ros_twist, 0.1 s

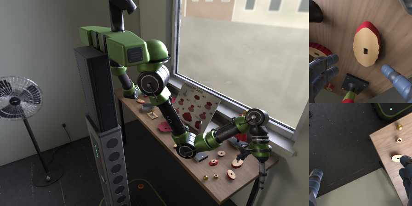R 306 -622 1081, -8 4 -100, 42 91 0, 126, tips 0 -75 146, 12 74 147, -12 74 147. L 464 618 867, 11 43 -90, -96 -20 -21, 72, tips 0 45 145, 12 -44 146, -12 -44 146. Base. Camera -338 -865 1737, 48 73 -49, 83 -56 -2

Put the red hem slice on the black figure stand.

right_twist: {linear: {x: 0.000, y: 0.000, z: 0.000}, angular: {x: 0.00, y: 0.00, z: 0.00}}
right_gripper: {position: 0.126}
right_thumb: {thumb_x: 0.000, thumb_y: 0.000, thumb_z: 0.000}
right_index: {index_x: 0.000, index_y: 0.000, index_z: 0.000}
right_middle: {middle_x: 0.000, middle_y: 0.000, middle_z: 0.000}
left_twist: {linear: {x: 0.000, y: 0.000, z: 0.000}, angular: {x: 0.00, y: 0.00, z: 0.00}}
left_gripper: {position: 0.072}
left_thumb: {thumb_x: 0.000, thumb_y: 0.000, thumb_z: 0.000}
left_index: {index_x: 0.000, index_y: 0.000, index_z: 0.000}
left_middle: {middle_x: 0.000, middle_y: 0.000, middle_z: 0.000}
cmd_vel: {linear: {x: 0.000, y: 0.000}, angular: {z: 0.00}}
